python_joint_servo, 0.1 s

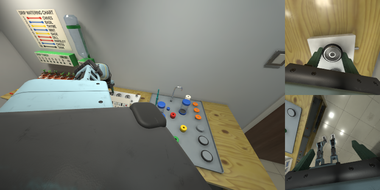R joints 106 39 -56 131 -71 115 -85, 325 -168 348, 0 0 -100, 0 -100 0, 110. L joints 94 91 -135 37 -34 59 -128, 124 851 46, 0 0 -100, 84 55 0, 57. Torso joints 459. Base. Head 66 39. Camera 115 78 607, 32 71 -63, 91 -41 0
right.servo_j([1.851, 0.684, -0.980, 2.279, -1.238, 2.013, -1.487])
right.gripper.move(0.110)
left.servo_j([1.639, 1.593, -2.359, 0.643, -0.597, 1.025, -2.240])
left.gripper.move(0.057)
torso.move(0.459)
base.move(0.000, 0.000, 0.000)
head.move(1.151, 0.686)

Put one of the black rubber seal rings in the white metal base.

left.servo_j([1.633, 1.589, -2.367, 0.641, -0.581, 1.021, -2.244])
left.gripper.move(0.052)
